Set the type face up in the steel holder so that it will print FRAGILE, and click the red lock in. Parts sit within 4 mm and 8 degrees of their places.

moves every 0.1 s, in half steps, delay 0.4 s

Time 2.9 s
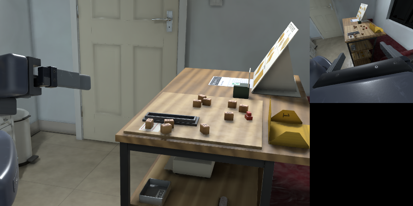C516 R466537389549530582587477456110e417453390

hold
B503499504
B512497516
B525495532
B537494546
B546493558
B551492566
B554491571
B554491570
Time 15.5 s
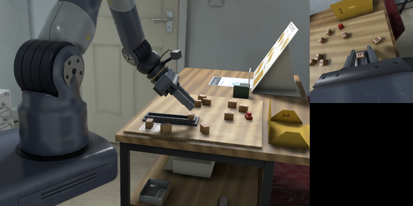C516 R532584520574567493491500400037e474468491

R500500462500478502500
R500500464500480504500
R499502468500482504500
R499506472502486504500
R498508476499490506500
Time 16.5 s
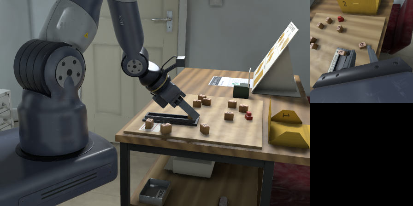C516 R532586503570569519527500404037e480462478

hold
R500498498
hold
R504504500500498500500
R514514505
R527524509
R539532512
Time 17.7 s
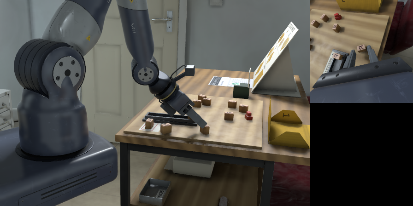C516 R539593505569570520528499404037e489468482

R500498500
hold
R500498498500500500463
hold
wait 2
R500496500
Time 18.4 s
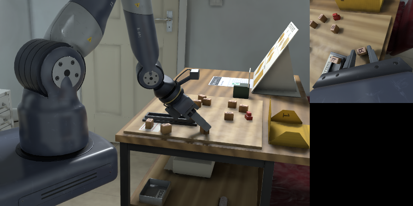C516 R540594505569570520528500404037e490470483

R500488500
R500472500502500498500
R498454500504500496500
R493446505505502492500
R487452513505506490500
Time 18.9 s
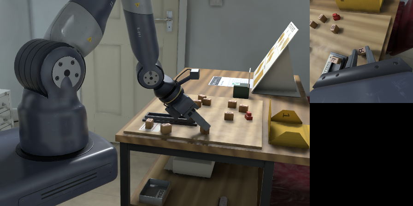C516 R540593505569570520528499404027e489469482

R480468522503510492500
R473486529501514494500
R470496535499516494500
R468500535496518496500
R468500535498520498500
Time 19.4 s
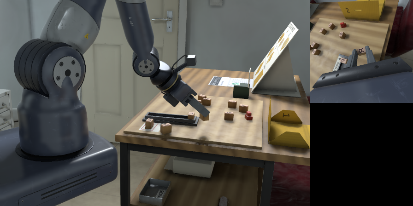C516 R539583507572566521526501403027e482463478

R468500535498522500500
R468500533500526502500
R468500533502528504500
R471504531501528508500
R475506528501526510500
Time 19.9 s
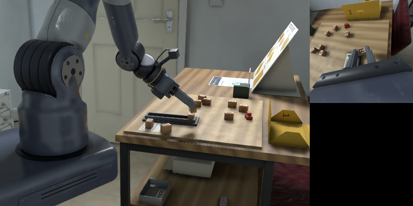C516 R531581516578562508511499401027e473464487

R480508520503522508500
R485508512503516508500
R491506507501510506500
hold
R500500500
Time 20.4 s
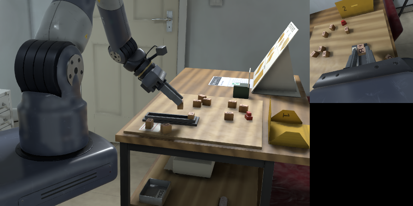C516 R523582525574566489486499401027e467468494

hold
hold
hold
hold
hold
R502502498
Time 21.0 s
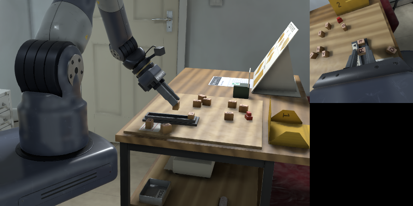C516 R520583527570569483478499403027e467470496

R506504497
R515508493500502500500
R521510492
R525512491
R525514491500502502500
R517516494
R509516495
R504516496
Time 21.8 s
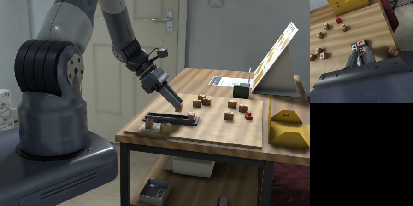C516 R524585527570569482477499403027e470471497

R502514498
R502512498
R502514496
R504508496
R502504496500500500500
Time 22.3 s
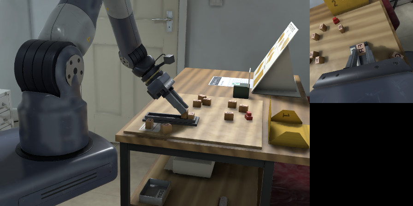C516 R527590526570569482476499403027e473474500

R502502496
hold
hold
R502502496500500500510
hold
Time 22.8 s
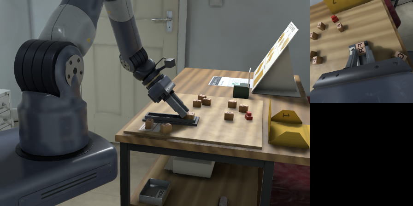C516 R528592526570570482476499403027e473475501

hold
hold
R500496498
R500492498
R500480498
R500468500502498500500
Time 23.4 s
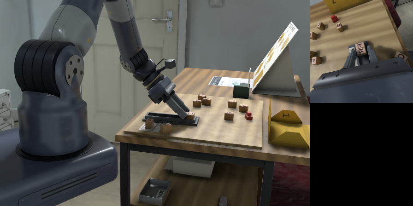C516 R528592525570570482476499403037e474475501

R503466506506490505500
R506472517505478511500
R509480527502462516500
R512490535502448518500
R516496540502440518500
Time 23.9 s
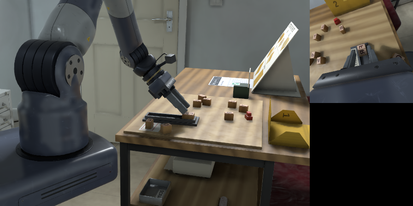C516 R528587526569571486479500402037e473471496

R516498544502436516500
R516498544505436511500
R514498544508436505500
R514498544508434499500
R515498546511434495500
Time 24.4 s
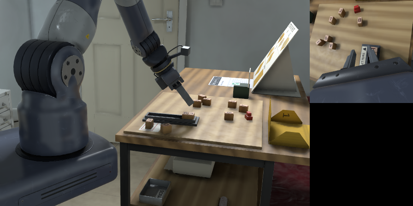C516 R531585535558581514521502402037e475466488

R514500542513440491500
R512498535513446489500
R513498533513452487500
R511500531516456486500
R509506529516458484500
